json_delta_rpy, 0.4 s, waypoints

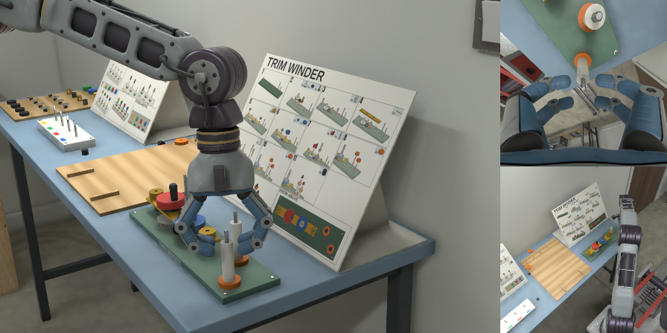R -269 -418 897, -13 6 -99, -51 -86 2, 32, tips 18 -24 131, 18 23 131, -18 24 131, -18 -23 131. Base. Camera -1006 -37 1335, 81 -47 -35, -51 -86 -4

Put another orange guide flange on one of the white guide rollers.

{"arm": {"position": {"x": 51.8, "y": -19.4, "z": 56.2}, "rotation": {"roll": -0.2, "pitch": -0.8, "yaw": 6.5}, "thumb": {"thumb_x": 0.0, "thumb_y": -0.2, "thumb_z": 0.0}, "index": {"index_x": 0.0, "index_y": 0.2, "index_z": -0.1}, "middle": {"middle_x": 0.0, "middle_y": 0.5, "middle_z": 0.1}, "ring": {"ring_x": 0.0, "ring_y": -0.4, "ring_z": 0.1}}, "base": {"forward": 0.0, "left": 0.1, "turn_left": 0.0}}
